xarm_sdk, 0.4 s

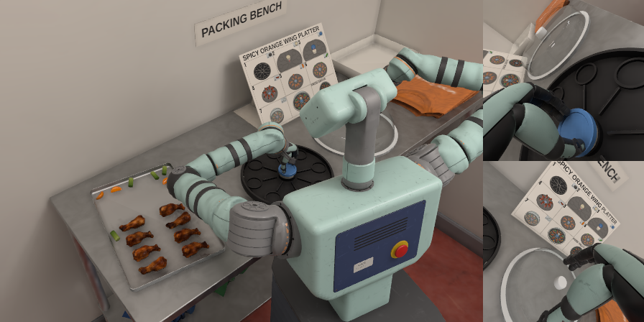R 423 -332 242, 0 0 -100, 100 0 0, 81, tips 13 -10 103, 18 89 104, 3 90 105. L 453 -74 50, 0 0 -100, -50 86 0, 36, tips 13 -15 104, 18 -64 105, 3 -64 105. Base. Camera -468 505 1024, 68 -31 -66, -42 -91 -1
right.set_servo_cartesian([423.2, -332.3, 241.5, -179.9, -0.1, 90.0])
right.set_gripper_position(850)
right.move_thumb(12.6, -10.3, 103.3)
right.move_index(17.8, 89.0, 104.3)
right.move_middle(3.4, 89.6, 105.3)
left.set_servo_cartesian([453.2, -73.8, 50.2, -179.8, 0.2, -149.9])
left.set_gripper_position(385)
left.move_thumb(12.6, -15.0, 104.4)
left.move_index(18.0, -63.7, 105.3)
left.move_middle(3.4, -64.4, 105.2)
base.move(0.0, 0.0, 0.0)

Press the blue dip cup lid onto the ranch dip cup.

right.set_servo_cartesian([422.9, -332.4, 241.5, -179.9, -0.1, 90.0])
left.set_servo_cartesian([453.7, -73.5, 39.4, -179.9, 0.2, -149.9])
left.set_gripper_position(395)
left.move_thumb(12.6, -14.0, 104.3)
left.move_index(18.0, -63.9, 105.4)
left.move_middle(3.4, -64.3, 105.3)
